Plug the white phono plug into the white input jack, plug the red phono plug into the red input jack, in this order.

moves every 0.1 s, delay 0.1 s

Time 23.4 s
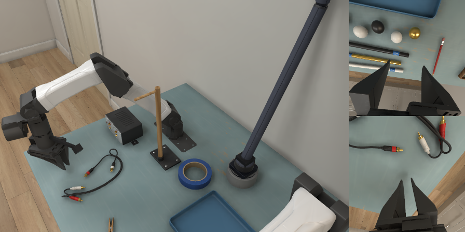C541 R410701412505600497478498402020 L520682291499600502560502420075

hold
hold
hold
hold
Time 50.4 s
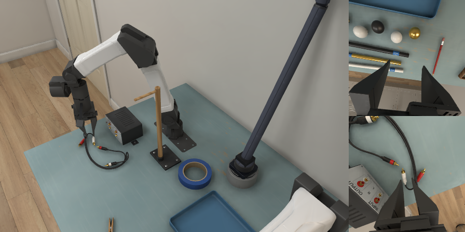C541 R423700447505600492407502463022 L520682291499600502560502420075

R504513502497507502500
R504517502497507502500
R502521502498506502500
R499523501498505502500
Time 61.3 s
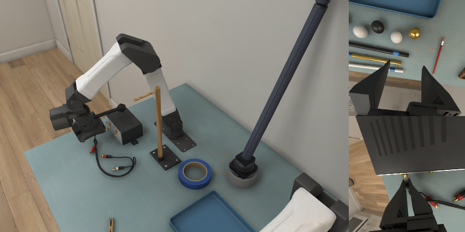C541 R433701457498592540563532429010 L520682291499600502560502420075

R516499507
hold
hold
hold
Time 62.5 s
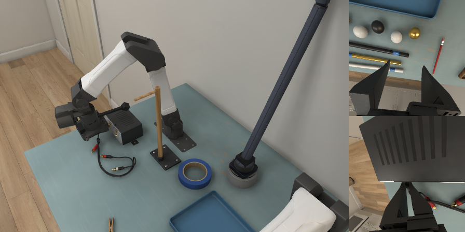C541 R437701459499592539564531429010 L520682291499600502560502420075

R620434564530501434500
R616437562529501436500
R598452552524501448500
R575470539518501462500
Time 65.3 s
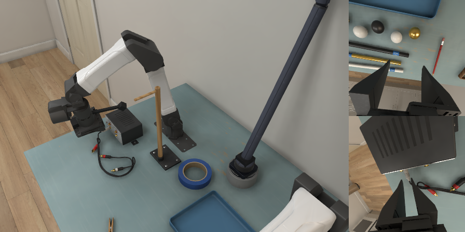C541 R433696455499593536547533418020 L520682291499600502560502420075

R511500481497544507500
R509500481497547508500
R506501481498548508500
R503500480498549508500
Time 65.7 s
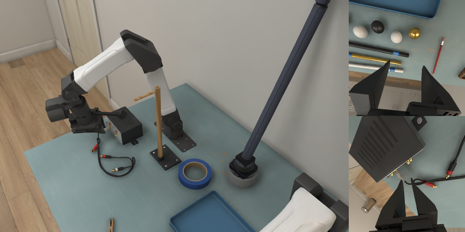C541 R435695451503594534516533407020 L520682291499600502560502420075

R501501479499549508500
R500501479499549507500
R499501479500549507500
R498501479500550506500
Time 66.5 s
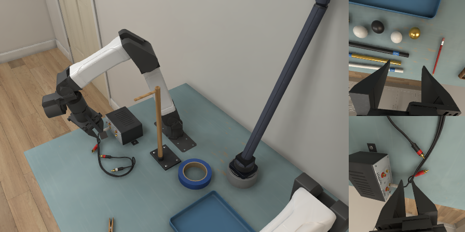C541 R434695442512596527438528427020 L520682291499600502560502420075

R489500484503550505500
R488501486503550504500
R488501488503549504500
R487503491504549503500
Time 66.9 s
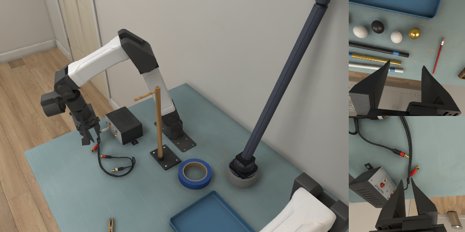C541 R431695438517596522410524464020 L520682291499600502560502420075

R489508493504546502500
R492517494503541501500
R496523495503533500500
R500526497502525500500
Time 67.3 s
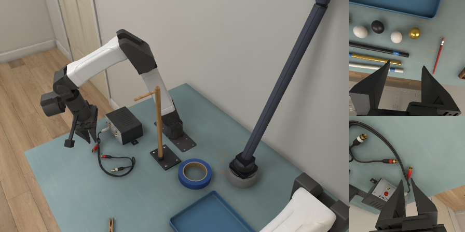C541 R428697436520596519402521499020 L520682291499600502560502420075

R502526498501517499500
R500521498
hold
hold
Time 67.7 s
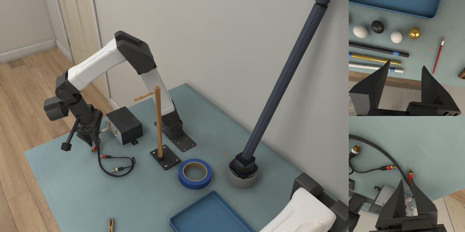C541 R429701436522596518403521511020 L520682291499600502560502420075

R499510498
R500512499500503499500
R500515499501501500500
R501520499
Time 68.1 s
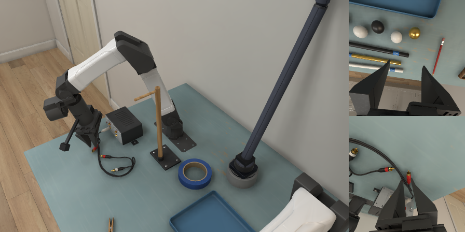C541 R428701436521596518403520512020 L520682291499600502560502420075

R502524498499502500500
R502523499495502501500
R501518501491501504500
R500511503487501505500
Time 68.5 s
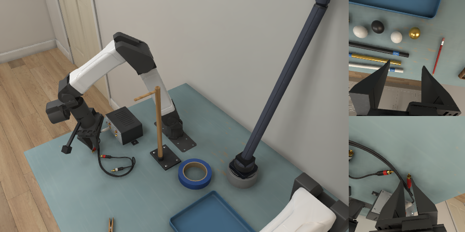C541 R429706436521596516403519512020 L520682291499600502560502420075

R500506505485500506500
R500504505487500506500
hold
R500503504
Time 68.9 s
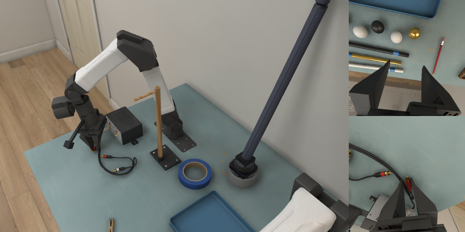C541 R429707437518598504402517512020 L520682291499600502560502420075

hold
R501503504500498502480
hold
hold
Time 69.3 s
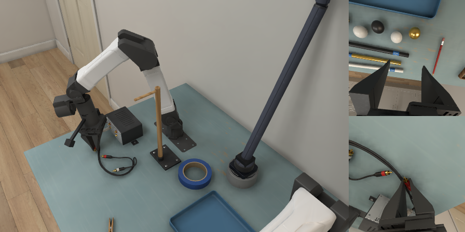C541 R430707437517598501402517511010 L520682291499600502560502420075

R499503505
R499503505501500502500
hold
hold
R492498501502495505500
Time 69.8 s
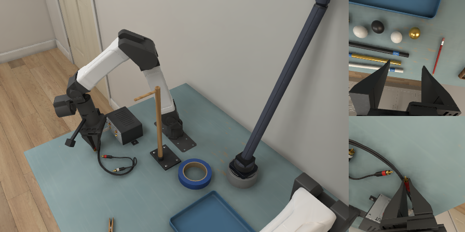C541 R430707437517598501402517510010 L520682291499600502560502420075

R486494497502490507500
R483496495503483508500
R480500495503477509500
R479503495503474508500
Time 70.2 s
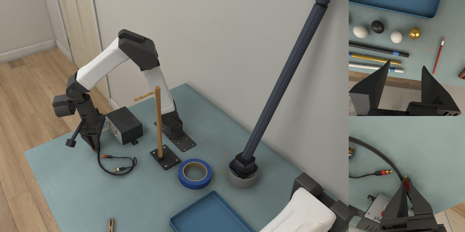C541 R429706436515599503401515504010 L520682291499600502560502420075

R481507496502474507500
R484508498502480505500
hold
hold
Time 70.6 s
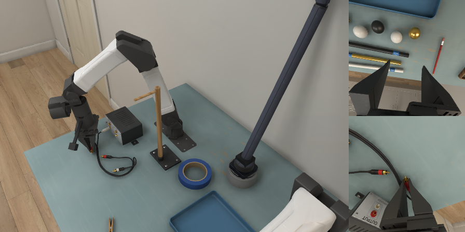C541 R426707435510599506402511483010 L520682291499600502560502420075

R489502499501494503500
hold
hold
hold
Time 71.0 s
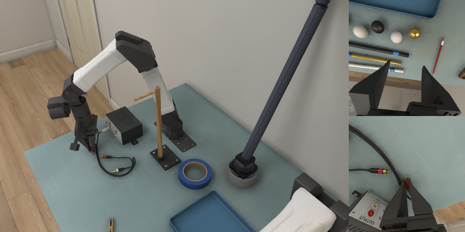C541 R426707435509599506402510480010 L520682291499600502560502420075

R491503499501497502510
R491503499501497503507
hold
hold
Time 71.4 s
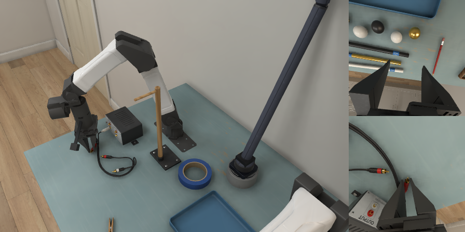C541 R426707435509599506403510480017 L520682291499600502560502420075

R492502500501498502500
R496501503502501502500
R500499507503503503500
R501500510505504503500
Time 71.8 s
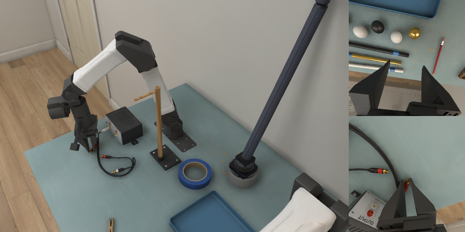C541 R426707435509599506403510480017 L520682291499600502560502420075

R501501513506503504500
R500501512506503505500
R499503512
R499503512506502504500
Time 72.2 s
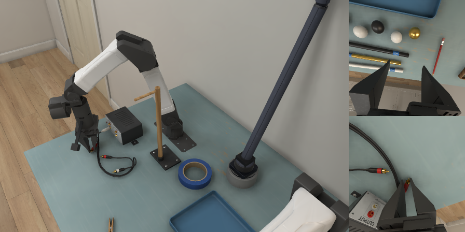C541 R426707436508599507402509482017 L520682291499600502560502420075

hold
hold
R499503511506501502483
hold
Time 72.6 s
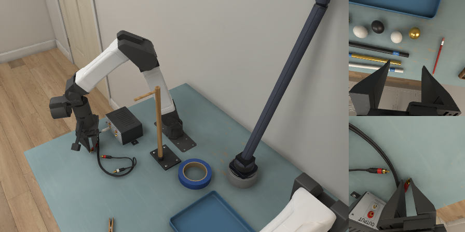C541 R426708436507600507402508482011 L520682291499600502560502420075

hold
hold
hold
hold
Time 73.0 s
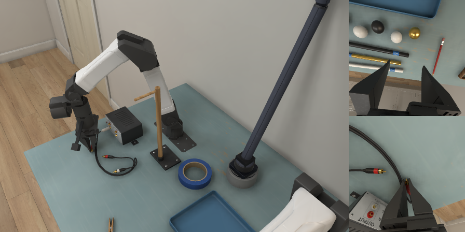C541 R426708436507599507402508482010 L520682291499600502560502420075

hold
R498501508504497500500
R496500507503493498500
R493499509504488497500
R489499512504485498500
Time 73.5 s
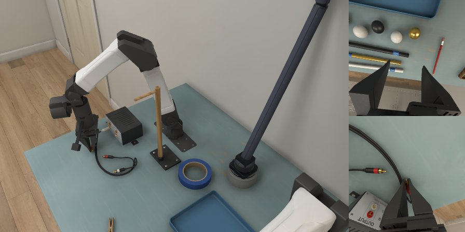C541 R426707436507599508403509479010 L520682291499600502560502420075

R484501515505484500500
R483503517505484502500
R486504516
R489503513504491502500
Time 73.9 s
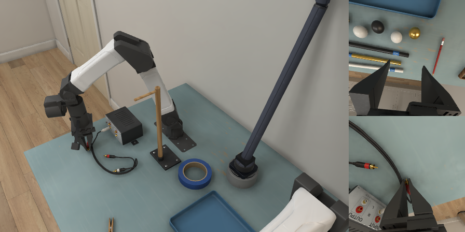C541 R422707437505599509406508468010 L520682291499600502560502420075

R491503511
hold
hold
hold
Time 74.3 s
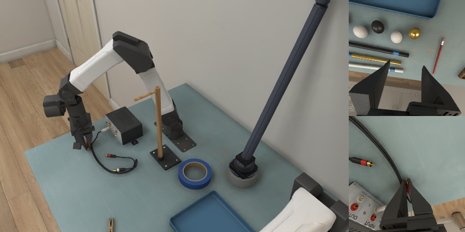C541 R422707438504599510407508463010 L520682291499600502560502420075

hold
hold
hold
hold
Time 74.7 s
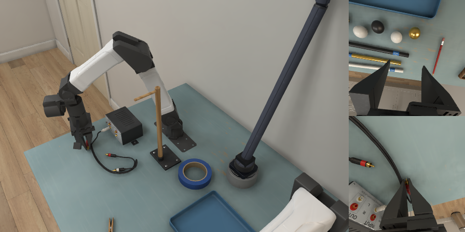C541 R422707439504599510407508463010 L520682291499600502560502420075

hold
hold
hold
hold
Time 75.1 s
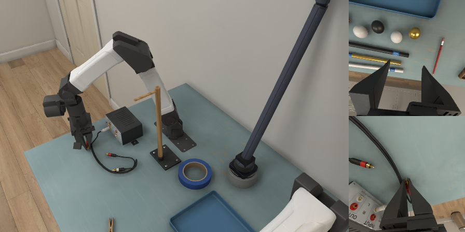C541 R422707439504599510407508463010 L520682291499600502560502420075

hold
R504500501501507498500
R513498495499514496500
R518497491498524495500
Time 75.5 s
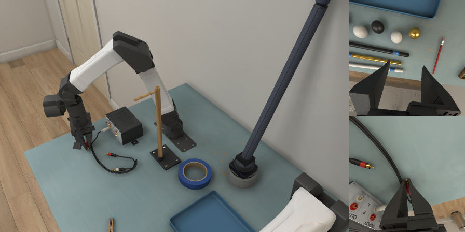C541 R422707438504599510407508465010 L520682291499600502560502420075

R521497489498531494500
R522496488499536494500
R522496487500538493500
R521497486500537494500
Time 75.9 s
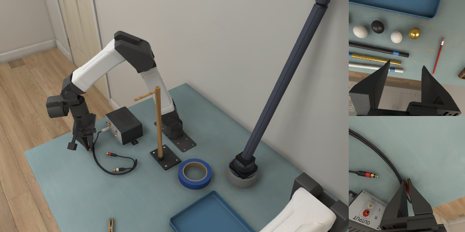C541 R424707436509599508401510487010 L520682291499600502560502420075

R520497487500533494510
R517497490500525495500
hold
hold
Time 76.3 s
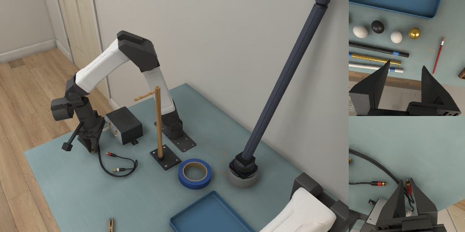C541 R428707434515599505402513516020 L520682291499600502560502420075

hold
hold
hold
hold
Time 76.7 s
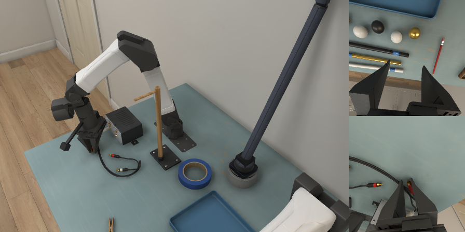C541 R428707433515599505403514520020 L520682291499600502560502420075

hold
hold
hold
hold
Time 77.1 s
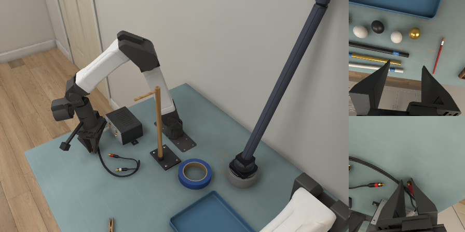C541 R428707433515599505403514520020 L520682291499600502560502420075

hold
hold
R505498499501495498497
R503499502505490498496
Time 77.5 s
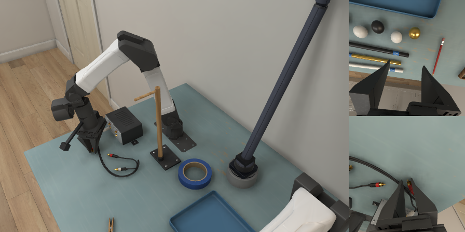C541 R428707433515599505403514520017 L520682291499600502560502420075

R502498506507485499500
R501498510509482499500
R504497514510483500500
R510497518510486499500
